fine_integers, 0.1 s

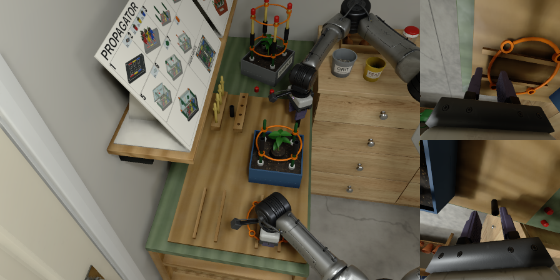R 403 -358 107, 0 0 -100, 26 -97 0, 38. L 586 103 63, 0 0 -100, -26 -97 0, 30. Base. Camera 726 545 1093, 1 -63 -77, -100 7 -7
40322,-35829,10719,-31113,-4092,-8,3804,58592,10295,6250,-31108,4055,-28,3038,0,0,0

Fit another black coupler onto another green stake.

39001,-37082,9019,-31133,-4074,25,3803,58623,10302,6270,-31102,4053,-33,3038,-1,-5,0
